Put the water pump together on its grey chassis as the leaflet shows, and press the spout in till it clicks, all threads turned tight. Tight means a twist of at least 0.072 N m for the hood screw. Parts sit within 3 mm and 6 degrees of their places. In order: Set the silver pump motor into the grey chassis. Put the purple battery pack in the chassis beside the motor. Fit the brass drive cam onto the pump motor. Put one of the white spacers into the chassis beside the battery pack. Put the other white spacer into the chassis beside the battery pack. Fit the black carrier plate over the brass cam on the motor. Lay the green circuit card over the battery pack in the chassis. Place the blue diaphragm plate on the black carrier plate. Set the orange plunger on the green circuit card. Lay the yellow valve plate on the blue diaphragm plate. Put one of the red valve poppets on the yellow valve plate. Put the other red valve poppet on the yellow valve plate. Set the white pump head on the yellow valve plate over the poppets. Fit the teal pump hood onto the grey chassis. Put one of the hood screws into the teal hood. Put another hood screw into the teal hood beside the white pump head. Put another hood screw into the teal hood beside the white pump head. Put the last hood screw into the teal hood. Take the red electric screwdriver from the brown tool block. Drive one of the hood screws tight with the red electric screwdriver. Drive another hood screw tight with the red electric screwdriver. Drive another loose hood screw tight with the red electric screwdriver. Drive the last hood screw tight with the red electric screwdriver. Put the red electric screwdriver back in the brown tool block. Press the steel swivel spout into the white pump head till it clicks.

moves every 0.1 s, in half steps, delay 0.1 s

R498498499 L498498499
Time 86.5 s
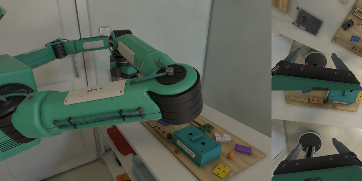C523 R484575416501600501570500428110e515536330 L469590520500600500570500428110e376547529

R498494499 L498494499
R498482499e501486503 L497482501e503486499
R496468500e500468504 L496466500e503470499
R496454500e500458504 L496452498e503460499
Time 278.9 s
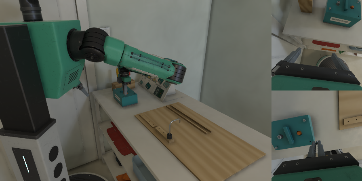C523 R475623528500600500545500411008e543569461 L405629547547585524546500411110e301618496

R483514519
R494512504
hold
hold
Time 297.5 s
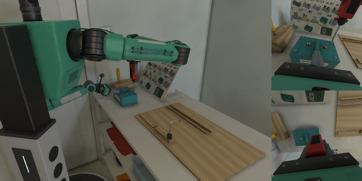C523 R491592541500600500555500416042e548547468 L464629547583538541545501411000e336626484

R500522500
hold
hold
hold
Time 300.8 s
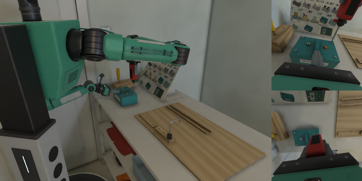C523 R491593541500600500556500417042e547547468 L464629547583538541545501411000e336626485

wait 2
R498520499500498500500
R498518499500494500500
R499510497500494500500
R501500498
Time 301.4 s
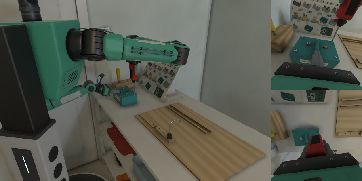C523 R491593541500600500558500418042e547547469 L464629547583538541545500411000e336626485

R501490498e503490497
R498480499e500488504
R494466504e500486509
R488460517
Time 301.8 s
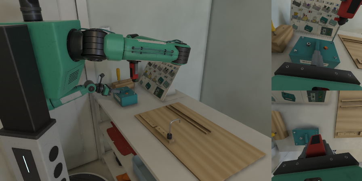C523 R492591541500600500558500419042e548546468 L465629548583538541545500411000e336626485

R473472552
R455486589500502500500
R442496612500504500500
R442498614501506498500
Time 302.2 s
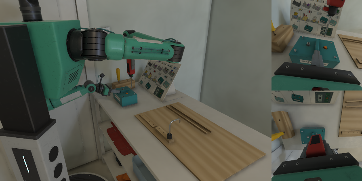C523 R485587554500600500557500418042e543546480 L465629548583538541545501411000e336626484

R451500598
R460500576503504499500
R476510546
R489518519
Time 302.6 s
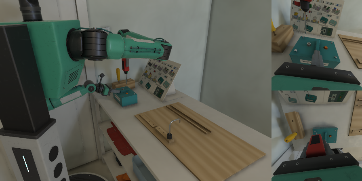C523 R476587573500600500555500416042e531548499 L464629548583538541545500411000e336626484

R498514504
hold
hold
hold
R496502500
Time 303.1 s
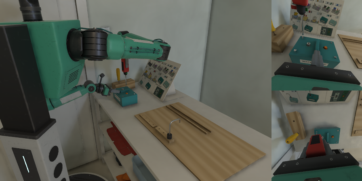C523 R475590575500600500555500416042e530549501 L465629548583538541545500411000e336626484

R495506498
R496508498
R498508499
R498510499
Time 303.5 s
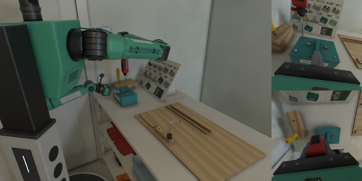C523 R475591574500600500555500416042e529549501 L465629548583538541545500411000e336626484

R498514499
R498518499
R500522500
R500524500
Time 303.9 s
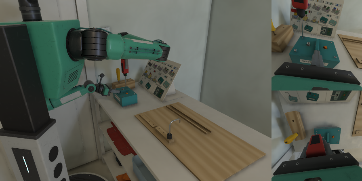C523 R475592574500600500555500416042e529550501 L464629547583538541545501411000e336626484

hold
hold
R500522500
hold
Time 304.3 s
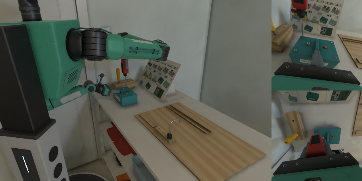C523 R475592574500600500555500416042e529550501 L464629547583538541545501411000e336626484

hold
hold
hold
R500522500
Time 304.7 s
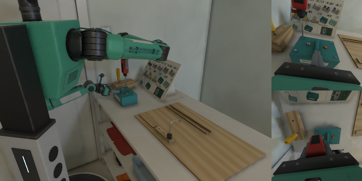C523 R475593574500600500555500416042e529550501 L464629547583538541545501411000e336626485

hold
hold
hold
hold
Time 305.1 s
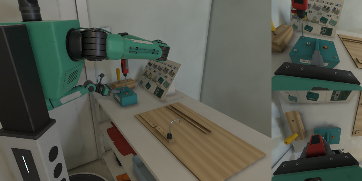C523 R475593575501600500555500416042e529550501 L464629547583538541545501411000e336626485

hold
hold
hold
R501520498
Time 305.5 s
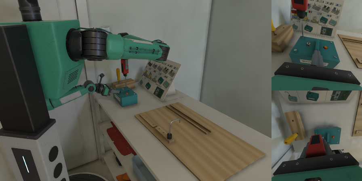C523 R475593575500600500555500416042e529550501 L464629547583538541545501411000e336626485

hold
hold
R500520500
hold
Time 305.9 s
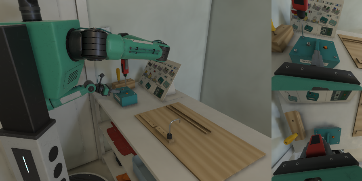C523 R475593574500600500555500416042e529550501 L464629547583538541545501411000e336626485

hold
hold
hold
hold
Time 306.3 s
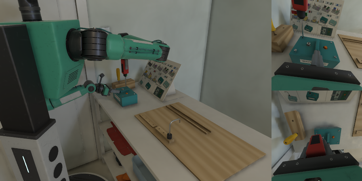C523 R475593575500600500555500416042e529550501 L464629547583538541545501411000e336626485

hold
hold
R498520499
hold
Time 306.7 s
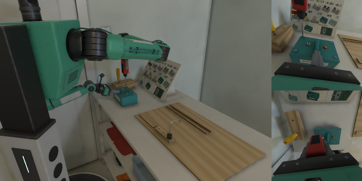C523 R475593575500600500556500417042e529550501 L464629547583538541545501411000e336626485

hold
hold
hold
hold
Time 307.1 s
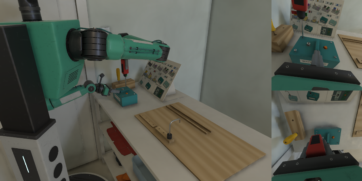C523 R475593574500600500556500417042e529550501 L464629547583538541545501411000e336626485

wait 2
R500520500502498501500
R500518500502492501500
R500510500
R500500500
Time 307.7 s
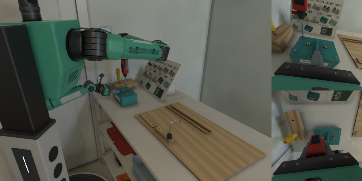C523 R475593574501600500557500418042e529550501 L464629547583538541545501411000e336626485

R500490500
R498480499
R493468497
R481466489500500500500
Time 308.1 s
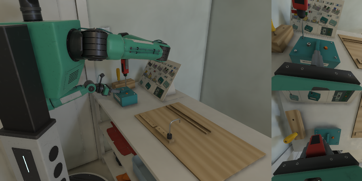C523 R475592575500600500558500419042e529550501 L465629548583538541545500411000e336626484

R449478476498502499500
R422492464498506499500
R415500459500506500500
R426500464500504500500
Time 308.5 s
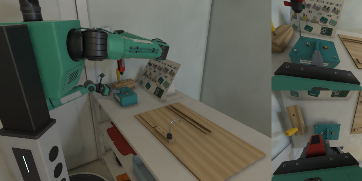C523 R466588570500600500557500418042e527549503 L465629548583538541545500411000e336626484

R454506476
R474512489
R491510496499502502500
hold
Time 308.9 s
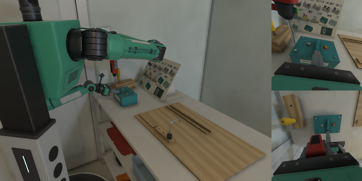C523 R455590565501600500555500417042e524551506 L464629548583538541545500411000e336626484

hold
hold
R501502498
R503506499
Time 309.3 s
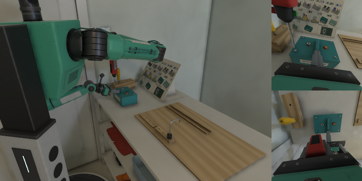C523 R455590565500600500554500416042e524551506 L465629548583538541545500411000e336626484

R501508498
R500508500
R498512499
R498516499
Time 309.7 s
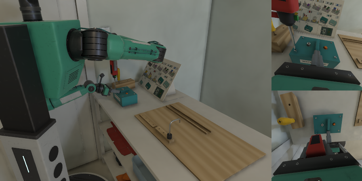C523 R455592565500600500555500416042e525552505 L464629548583538541545500411000e336626484

R498520499
R500524500
hold
R502526501
